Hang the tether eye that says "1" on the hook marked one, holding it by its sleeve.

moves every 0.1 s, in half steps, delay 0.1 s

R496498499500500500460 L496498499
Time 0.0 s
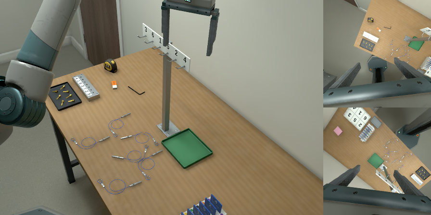C541 R521631467500600500407500538128e440578488 L405615540500600500593500462128e323568525

R491502495500494500460 L494498500
R485510490500482500460 L489498502
R472526479500460500460 L476498506
R456544468500438500460 L462498511
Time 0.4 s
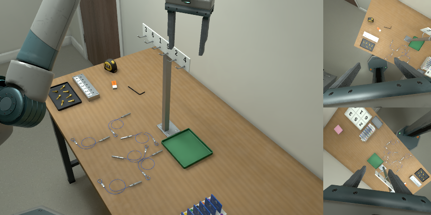C541 R520633466500600500405500532070e439578488 L404615540500600500593500462128e323568525

R445560460500420500461e452470490 L449498517
R440568456501408498500e449464481 L440498522
R439574453501402498500e455460472 L436498523
R440578454498400499500e461460468 L433498524
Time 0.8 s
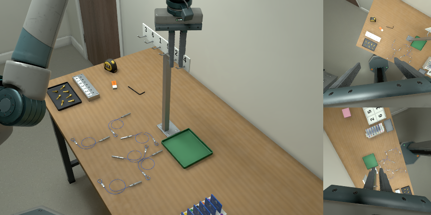C541 R512643459500600501401500485016e432573486 L396615543500600500593500462128e316567527

R442580455498400499500e468460460 L435498525
R445582458498402499500e475458452 L435500525
R447584459498402499500e485460443 L434500526
R449584459500402500500 L433498526
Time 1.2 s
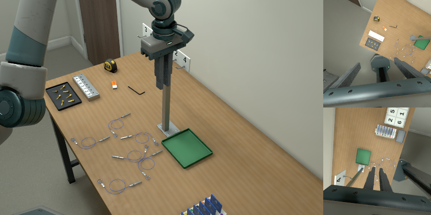C541 R503658452500600500426500432016e426565479 L385615548500600500593500462128e305567530

R451586460500400500500 L433498524e444504511
R453588461500400500500 L433498524
R458592465498400499500 L433498524
R461594468500402500500 L435498525
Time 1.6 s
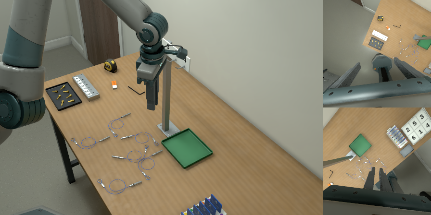C541 R495673445500600500477500403016e427558466 L374615552500600500593500462128e295568532

R466596472500402500500e563490425 L438498523
R469598475501402498500e575498421 L443498521
R472600477501400498500 L456500515
R476600478501400498500 L468500511
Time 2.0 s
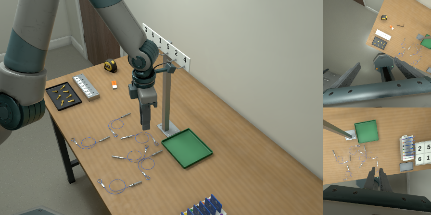C541 R490688441500600500528500404016e437555452 L365615556500600500593500462128e286570534

R484602481500402500500 L481498506
R489604485500402500500
R495606492500402500500 L496498500
R498606495500402500500
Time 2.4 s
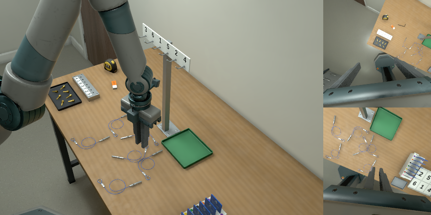C541 R486709437500600500582500442016e456560438 L361615558500600500593500462128e282571534

R503604499500402500500
R506604502501402498500
R511604504503402499500
R516602508503402499500
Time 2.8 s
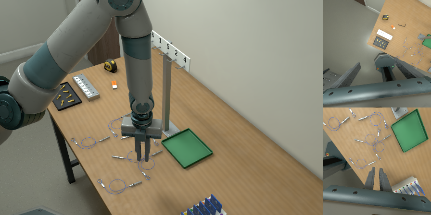C541 R487728437500600499600500498016e476573435 L361615558500600500593500462128e282571534

R520596510500408500500
R521586512500416500500
R517568511500432500500
R514546509503452499500
